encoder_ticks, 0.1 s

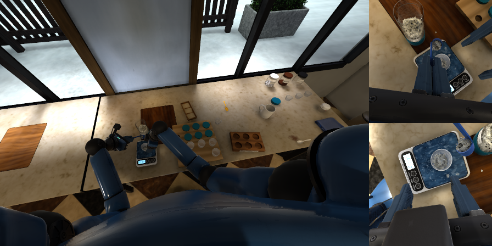R joints -36 15 87 17 -83 -43, 460 139 159, 8 42 -91, 98 -18 0, 66. L joints 19 -4 113 31 -87 120, 497 237 205, 49 -38 -79, -69 -72 -8, 6. Torso joints 770. Base. Head -10 57. Camera 98 -13 922, 53 -10 -84, -18 -98 0
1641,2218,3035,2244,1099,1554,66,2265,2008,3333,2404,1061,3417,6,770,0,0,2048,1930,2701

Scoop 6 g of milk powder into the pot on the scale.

1642,2219,3034,2244,1099,1554,66,2223,2103,3321,2348,979,3487,0,770,0,0,2048,1930,2700
